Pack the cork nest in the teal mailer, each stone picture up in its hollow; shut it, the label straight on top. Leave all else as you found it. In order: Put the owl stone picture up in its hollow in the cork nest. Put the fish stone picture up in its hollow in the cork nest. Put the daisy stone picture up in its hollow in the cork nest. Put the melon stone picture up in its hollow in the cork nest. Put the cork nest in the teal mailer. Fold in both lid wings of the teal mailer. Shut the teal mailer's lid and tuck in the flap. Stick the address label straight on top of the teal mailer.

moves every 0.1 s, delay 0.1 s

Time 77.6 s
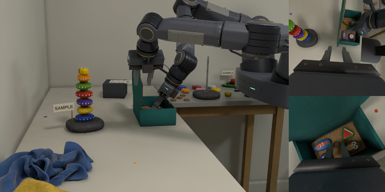C513 R507594588448585510523503597024e543491638 L495559544490583555598500519034e576517486

R509458499
R511453501500498500510
R510451506501495500500e516469522
R504458514501491500500
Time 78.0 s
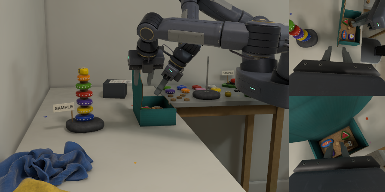C513 R510576588448585508521503598024e548479642 L495559544490583555598500519034e576517486

R496471521500486500500
R490480526500482500500
R489485527500481501500
R489487526500481501500
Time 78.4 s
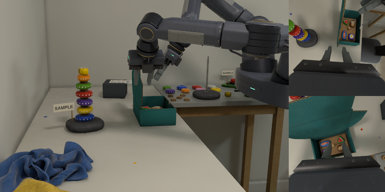C513 R508564596447585498500502600034e555469657 L495559544489583555598500519034e576517486

R489488525500481501500
R490489523500481500500
R491490522500481500500
R491491521500481500500
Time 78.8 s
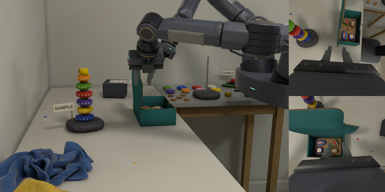C513 R503559607449584483472502596034e563465672 L495559544489583555598500519034e576517486

R491492520500481501500
R490493519500481501500
R491493518501481501500
R492494517501481501500
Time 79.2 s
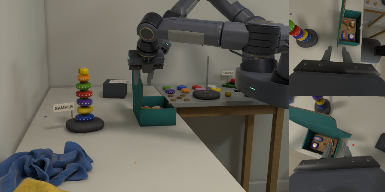C513 R499556615455584470447502585034e568466684 L495559544489583555598500519034e576517486

R492496515500481501500
R492497514500481501500
R492497513500481501500
R493497512500481501500
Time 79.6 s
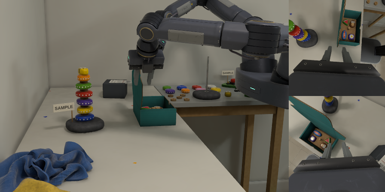C513 R495554621464584459426501567034e569477696 L495559544489583555598500519034e576517486

R493498511500480501500
R493499509500480501500
R492500508500481500500
R493500507500481500500
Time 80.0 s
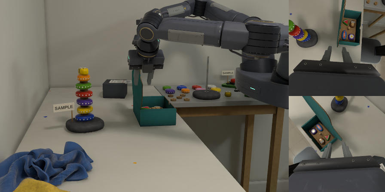C513 R492554626476583450410501544034e567490703 L495559544489583555598500519034e576517486

R493501505500481501500
R492501505500481501500
R492501504500481501500
R493502502500482501500
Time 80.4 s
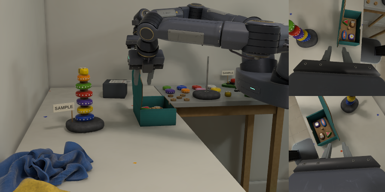C513 R488554629491583445402501517034e562500702 L495559544489583555598500519034e576517486

R493503500500482501500
R494507497500485500500
R497512493500490500500
R500513492500494500500
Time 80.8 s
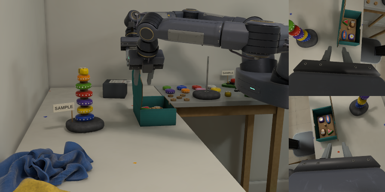C513 R485557628504583444400500494034e555506695 L495559544489583555598500519034e576517486

R501507496
R500502499
hold
hold
hold
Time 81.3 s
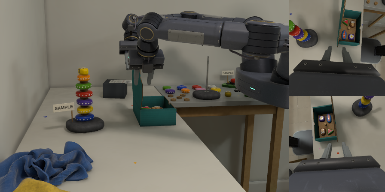C513 R485560626506583444400500490034e553509693 L495559544489583555598500519034e576517486

R502508493500500500484 L503506505500500501484
R502517486 L504513510500499501500
R502521483 L503516511
R502519485500500501500 L501515510
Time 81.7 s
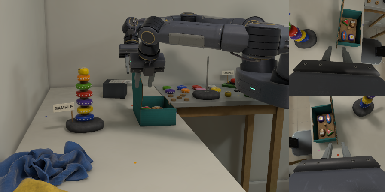C513 R485565622506583444400500490023e552511692 L496563547488583555598500520034e576518486

R502511492 L500514510
R502503498 L500512509
R501499500 L500506505
R501499500
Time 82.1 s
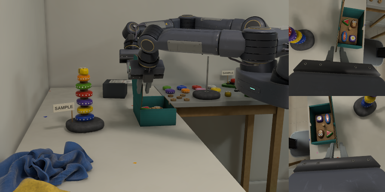C513 R485569620505583444400500490018e551513691 L496569550489583555598500520018e575521487

L501500500
R501499500500500500482 L501500500500500500482
hold
hold
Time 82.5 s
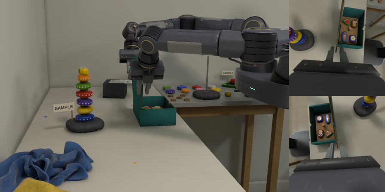C513 R485569619505583444400500490018e551513691 L496569551488583555598500520018e575521487

hold
hold
hold
hold
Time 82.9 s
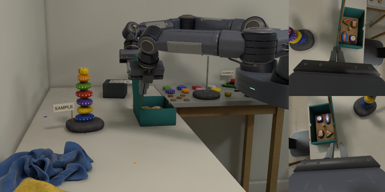C513 R485569619505583444400500490012e551513691 L496569551488583555598500520002e575521487

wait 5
L501499499
hold
hold
R503499501500506500500 L503499500500495500500
R505499501500511500500 L505499501500489500500
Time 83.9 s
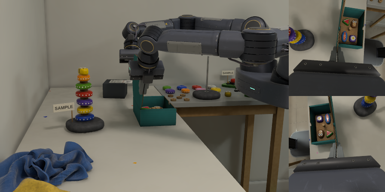C513 R485569619505583444400500491002e551513690 L496569551488583555598500521002e575521487

R507499501500515500500 L507499501500485500500
R507499500500518500500 L507499502500482500500
R508499499500519500500 L507499502500481500500
R508499499500519500500 L507499503500481500500
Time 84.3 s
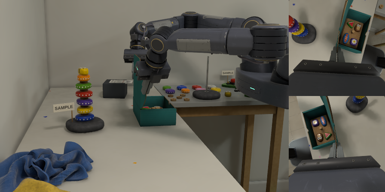C513 R488569619492583444401500514002e555510697 L498569551475583550590501543002e580519483

R508499499500518500500 L507499504500482500500
R508499498501518500500 L507499504500481499500
R507499497501518499500 L507499504500482499500
R507499497500519499500 L507499505499482500500e501480502
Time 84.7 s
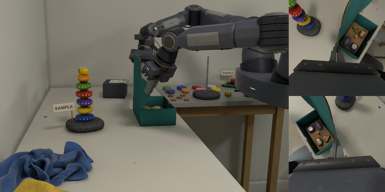C513 R491569619477583448408500540002e560502700 L500569553463583542575500566002e584512480

R507500497500519500500 L506499506499482500500e497482505
R507500496501519500500 L505500506500481500500
R507500495501519500500 L505500506500481499500
R507500495500518500500 L505499506500482499500
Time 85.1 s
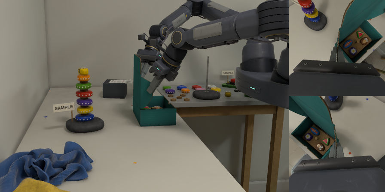C513 R493569617463582457423499564002e562489697 L503569555452582531555501584002e584504481

R507500495500518500500 L505500507500482500500
R507500495500518500500 L504500507500481500500
R507500495500519500500 L504500508500481501500
R507500494500519500500 L504500508500481501500
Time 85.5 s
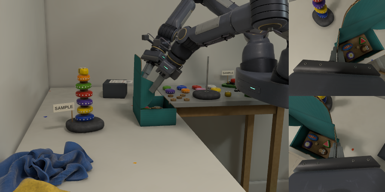C513 R495569615452582467443499582002e562473684 L504569558445582517530501595002e580498486

R506501494500519501500 L504500508500482502500
R505501493499518502500 L503501507500482502500e485507513
R505501493498518502500 L503501507501482503500
R505502494498518503500 L503501508501482504500
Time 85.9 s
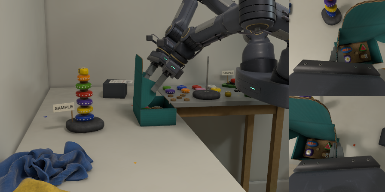C513 R497569613443580481467499594002e559471677 L505570561440580501503501600002e574498492

R507504495498515506500 L505503507500486507500
R508506497498510510500 L507505505499490510500
R509508499497505513500 L508507503499495513500
R509509501497502515500 L509508502498498515500
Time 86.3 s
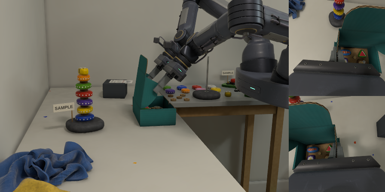C513 R500571611431572490486500599002e555476674 L507571563431572489484500599002e568502498

R509510501498500515500 L509509502497500516500
R509510502498500515500 L509510502497500516500
R508511501498500515500 L508510502497500515500
R508511501498500515500 L508511501497500515500
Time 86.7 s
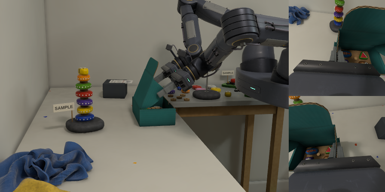C513 R503575611416552488486500599002e549489676 L510575564416552486484500599002e565510501

R507511501498500515500 L507511501497500515500
R507511501498500515500 L507511501498500515500
R505510501498500513500 L506510501498501513500
R504508500499500510500 L505508501498501510500
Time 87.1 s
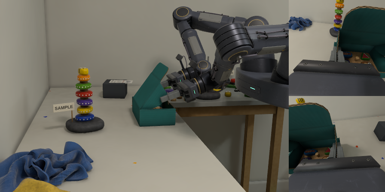C513 R506579612406531486486501599002e544506674 L513579564406531485484499599002e562521505

R503505500500500505500 L503505501499500505500
L502502501
hold
hold
L501500501500501499516
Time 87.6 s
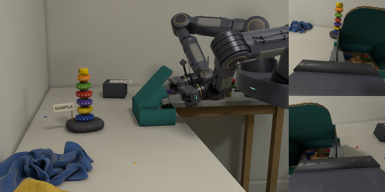C513 R506581612404523486486501599002e542513673 L513581564404523484484499599002e561526508

hold
hold
hold
L501500500
hold
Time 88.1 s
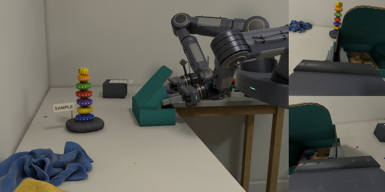C513 R506581612404523486486501599002e542513673 L514581565404524485485499599018e561526508

L508497499
L522493501499501499500
L527488499496504497500
L518485493493508493500
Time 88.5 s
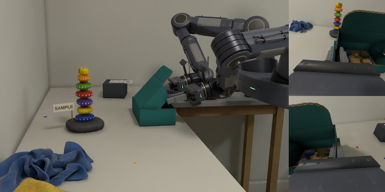C513 R506581612404523486486501599002e542513673 L519579565404525486486500599018e561526507

L510482487490511491500
L507482484489512489500
L505482485489512489500
L504482486489512489500
